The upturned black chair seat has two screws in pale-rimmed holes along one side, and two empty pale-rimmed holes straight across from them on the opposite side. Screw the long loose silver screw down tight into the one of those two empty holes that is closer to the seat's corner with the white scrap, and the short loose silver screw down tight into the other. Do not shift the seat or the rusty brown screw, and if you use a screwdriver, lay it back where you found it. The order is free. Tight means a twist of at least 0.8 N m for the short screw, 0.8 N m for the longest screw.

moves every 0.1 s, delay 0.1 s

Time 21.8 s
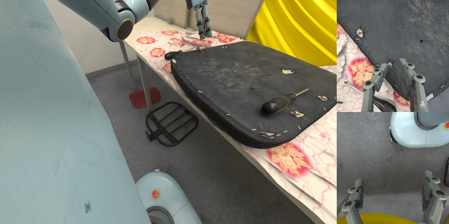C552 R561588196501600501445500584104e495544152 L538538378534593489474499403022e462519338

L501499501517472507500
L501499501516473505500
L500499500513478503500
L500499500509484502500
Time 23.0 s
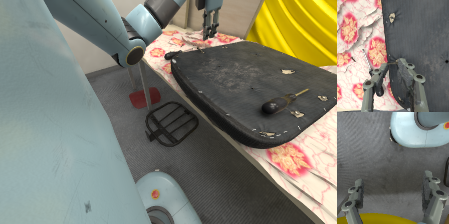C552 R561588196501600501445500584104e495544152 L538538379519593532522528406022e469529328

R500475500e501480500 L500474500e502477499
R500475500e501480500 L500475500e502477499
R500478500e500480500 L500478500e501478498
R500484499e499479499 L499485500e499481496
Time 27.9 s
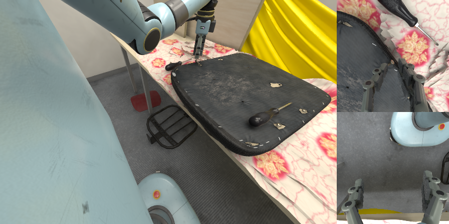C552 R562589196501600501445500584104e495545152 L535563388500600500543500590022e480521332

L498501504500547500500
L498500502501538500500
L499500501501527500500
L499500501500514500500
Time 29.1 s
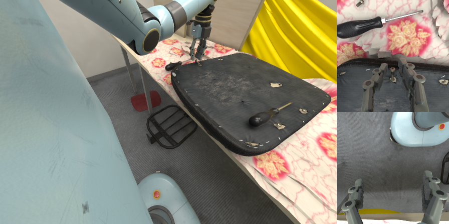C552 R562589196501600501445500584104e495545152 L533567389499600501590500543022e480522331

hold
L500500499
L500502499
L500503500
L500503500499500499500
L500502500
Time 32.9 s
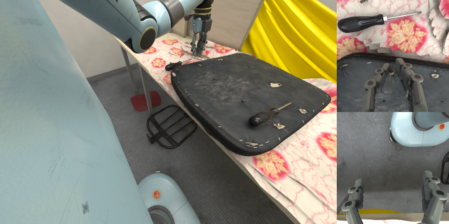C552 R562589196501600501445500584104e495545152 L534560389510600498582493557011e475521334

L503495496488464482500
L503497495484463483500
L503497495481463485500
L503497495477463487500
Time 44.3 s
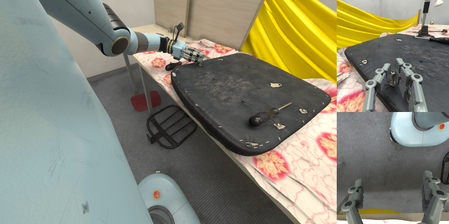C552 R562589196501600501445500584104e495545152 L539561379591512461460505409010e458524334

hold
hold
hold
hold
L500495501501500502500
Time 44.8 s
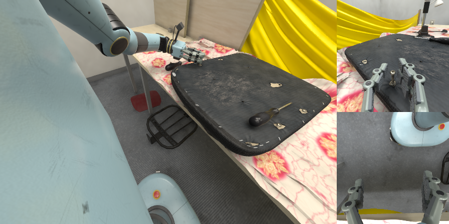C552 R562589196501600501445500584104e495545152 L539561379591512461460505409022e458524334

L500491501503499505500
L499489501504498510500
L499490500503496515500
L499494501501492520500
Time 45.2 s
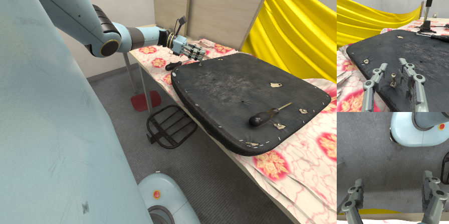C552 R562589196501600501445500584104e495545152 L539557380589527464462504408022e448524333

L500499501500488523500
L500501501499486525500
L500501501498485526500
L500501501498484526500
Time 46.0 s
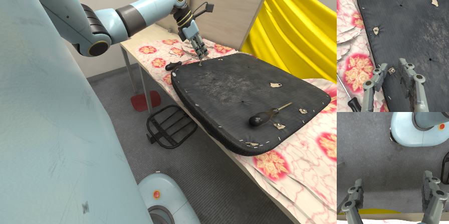C552 R562589196501600501445500584104e495545152 L539559381553585495509489401022e449525333

L500502499498484529500
L501501498498483529500
L501501497498484528500
L501500497498487523500
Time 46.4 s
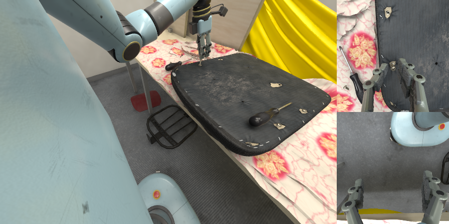C552 R562589196501600501445500584104e495545152 L539560381516599501536496407022e473526330

L501500497498491516500
L501500498499496509500
L500500498
hold
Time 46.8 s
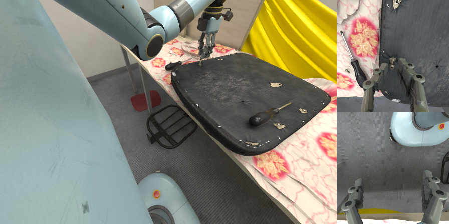C552 R562589196501600501445500584104e495545152 L539559380500600501544501410022e483524328

hold
L499503500499500500497
L498507500499500500497
L497508501
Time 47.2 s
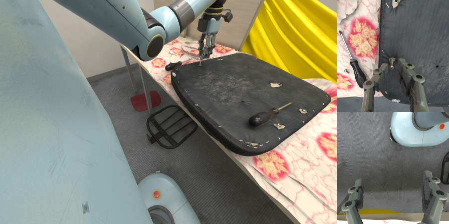C552 R562589196501600501445500584104e495545152 L539560380500600500544500410019e483524328

L497507501
L498504500500499500500
hold
hold
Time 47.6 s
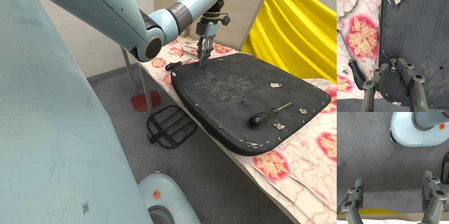C552 R562589196501600501445500584104e495545152 L538563380500600500544500410019e481525328

L500500499500500500490
hold
hold
hold
L500499500500504500500
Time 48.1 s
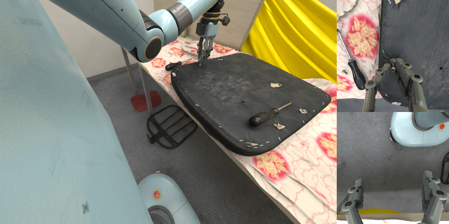C552 R562589196501600501445500584104e495545152 L538563380500600500544500410010e481525328

L500499500500523500500
L500499500500544500500
L500499500500554500500
L500499500501556500496
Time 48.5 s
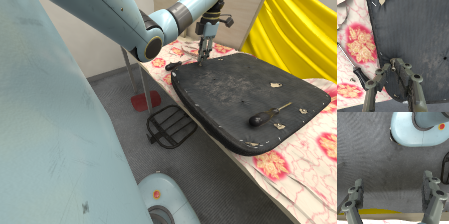C552 R562589196501600501445500584104e495545152 L538563380500600500503500400009e481525328

L500499500501557500500
L500499500500557500500
L500499500500556500500
L499499500500556500510
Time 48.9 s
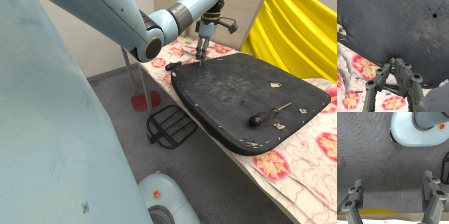C552 R562589196501600501445500584104e495545152 L538563380500600500428500430008e481525328

L499499500501556500500
L499499500501556500497
L500500499500556501492
L500500499500554501500
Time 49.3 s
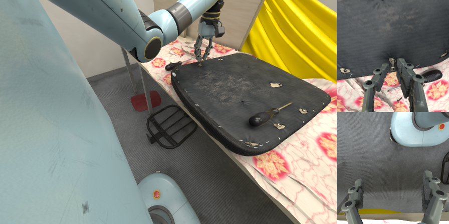C552 R562589196501600501445500584104e495545152 L538563380500600500400500506011e481525328

L500499500500535500497
hold
L499499501501502500500
hold
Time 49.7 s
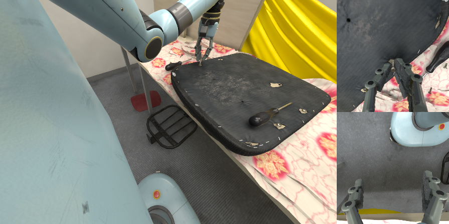C552 R562589196501600501445500584104e495545152 L538563380500600500411500545009e481525328

hold
L500500500500500500500
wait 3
L499499500
L499499500500493500510
L499500500500472500500
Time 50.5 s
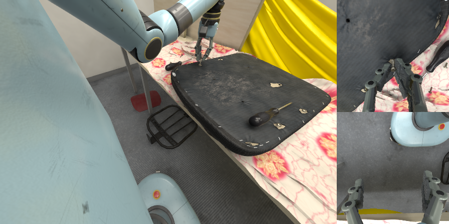C552 R562589196501600501445500584104e495545152 L538563380500600500411500545009e481525327

L499499500500453500500
L500499500500445500500
L501500500499444500500
L500500500499444499500
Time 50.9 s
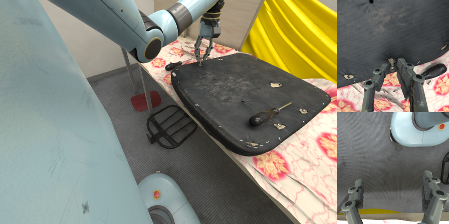C552 R562589196501600501445500584104e495545152 L538563380500600500402500480019e482525327

L500500500500444500500
L499500499500444500500
L500499499500444500500
L500499500500444500500
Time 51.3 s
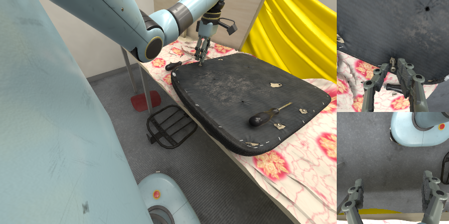C552 R562589196501600501445500584104e495545152 L538563380500600500448500414019e481525327

L500499500500444500500
L500500500500444500500
L500500500500444499500
L500500501500457500500
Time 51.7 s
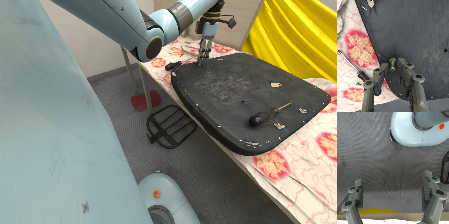C552 R562589196501600501445500584104e495545152 L538563380499600500518500402019e482525327

L500500501500479500500
L500500500500494500500
hold
hold
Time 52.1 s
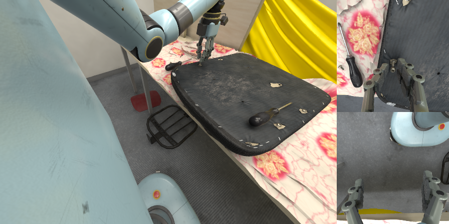C552 R562589196501600501445500584104e495545152 L538563380500600500555500416019e482525328

L500499500
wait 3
L500499500
hold
hold
L500499499500500500489
hold
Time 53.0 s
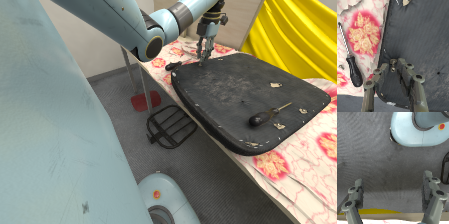C552 R562589196501600501445500584104e495545152 L538563380500600500555500416019e482525328

hold
L499500500
L500500500500501500500
L500499500500517500500
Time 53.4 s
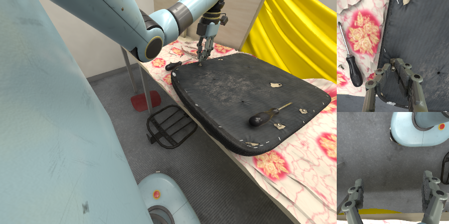C552 R562589196501600501445500584104e495545152 L538563380499600500554500416009e482525328

L500499500500538500500
L500499500500552500500
L500499500500556500500
L500499500500556500500
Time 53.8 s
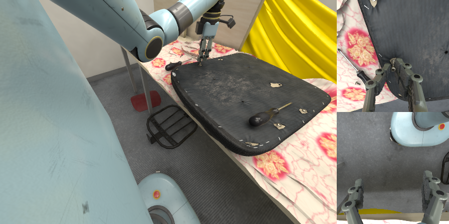C552 R562589196501600501445500584104e495545152 L538563380499600500490500400009e482525328

L500499500501556500500
L500499500501556500500
L500499500500556500500
L500499500500556500500
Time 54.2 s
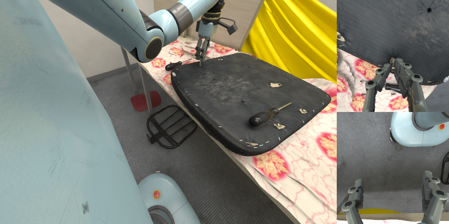C552 R562589196501600501445500584104e495545152 L538563380500600500427500432009e482525327

L500499500500557500500
L499499500501557500500
L499499500501556500500
L500499500501556500500
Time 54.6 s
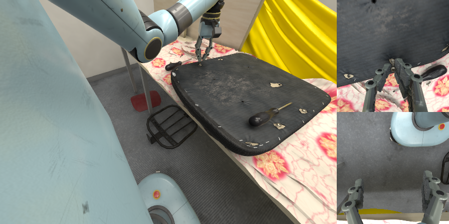C552 R562589196501600501445500584104e495545152 L538563380500600500402500518009e481525327

L500499501501556501500
L500499501501556501500
L500499501500556500500
L500499501500556500500
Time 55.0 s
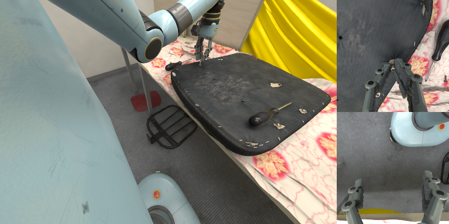C552 R562589196501600501445500584104e495545152 L538563380500600500447500585009e481525328

L500499501501556500500
L500499501501557500500
L500499501501557500500
L500499501501556500500
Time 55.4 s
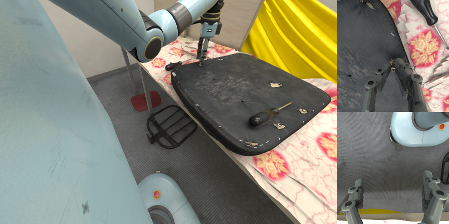C552 R562589196501600501445500584104e495545152 L538563380500600499527500596009e481525328

L500499501501556500500
L500499501501556500500
L500499501501556500500
L501499501501556500500
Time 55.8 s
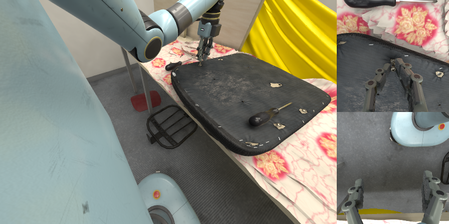C552 R562589196501600501445500584104e495545152 L538563380500600499584500555009e481525328

L501499500500556500500
L501499500500556500500
L501499500500556500500
L501499500501540500500
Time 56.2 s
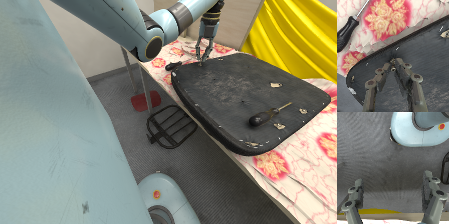C552 R562589196501600501445500584104e495545152 L538563380499600499594500466009e482525328

L501499500500518499500
L500499500500504499500
hold
L501499500500499500510
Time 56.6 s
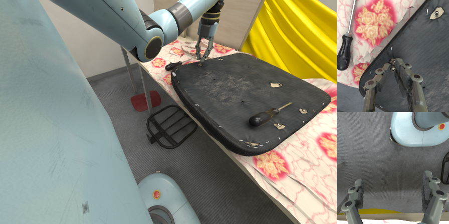C552 R562589196501600501445500584104e495545152 L538563380500600499587500451009e481525328

L501499500500484500500
L500499499500463500500
L499500499500450500500
L499500500500446500500
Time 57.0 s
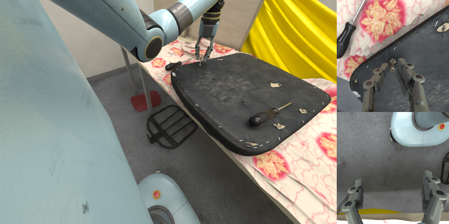C552 R562589196501600501445500584104e495545152 L538563380500600500600500494019e482525328

L500500500500446500500
L500500500499446500500
L500500499499446499500
L500499500500446500500
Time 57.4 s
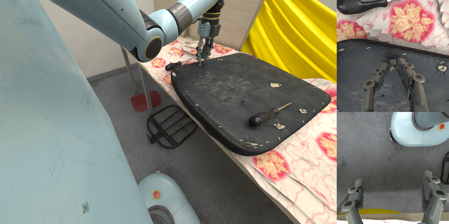C552 R562589196501600501445500584104e495545152 L538563380501600499574500567019e481525328

L500499500500446500500
L500499500500446500500
L500500500499446500500
L500500500499446500500
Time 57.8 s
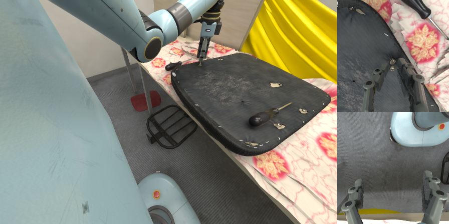C552 R562589196501600501445500584104e495545152 L538563380500600500503500600019e481525328

L500500500500446500500
L500500499500446500500
L500499499500462499500
L500499500500483500500
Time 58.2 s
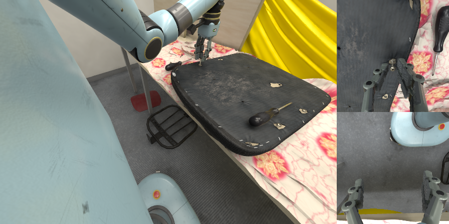C552 R562589196501600501445500584104e495545152 L538563380500600500437500578019e481525327

hold
hold
L499500500500478500497
L499500500500454499500
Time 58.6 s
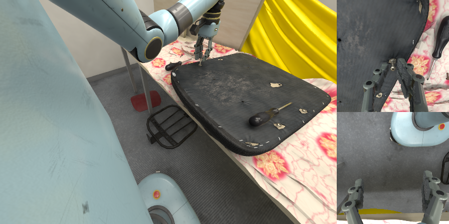C552 R562589196501600501445500584104e495545152 L538563380500600500426500567018e481525327

L500500500500445499500
L500499500499444500500
L500499499499444500500
L500500499500444500500
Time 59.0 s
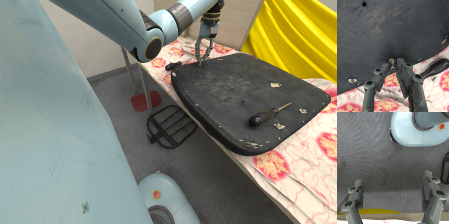C552 R562589196501600501445500584104e495545152 L538563380500600500400500502016e481525327

L499500499500444500500
L499500500500444500500
L499500500500444500500
L500500500500444499500
